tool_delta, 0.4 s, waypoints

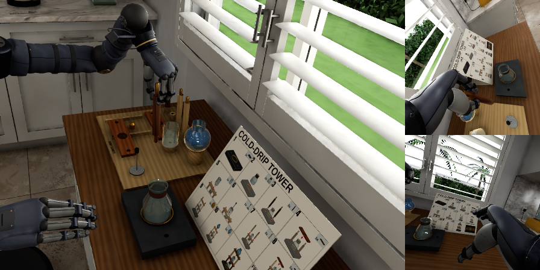R -199 522 469, 48 73 49, 82 -57 5, 96, tips 15 -12 123, 21 106 124, 4 106 125, -13 107 122, -28 104 102. L -77 490 919, -1 100 0, -82 -1 57, 14, tips 14 -29 124, 24 -58 126, 6 -58 125, -10 -42 57, -21 -40 54. Base. Camera 1562, 6 55 84, 99 -10 0

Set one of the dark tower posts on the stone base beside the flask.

R500500500500500500500 L602391491500500505486t502485496i498508497m500506497r500501500l501500500 B500500500
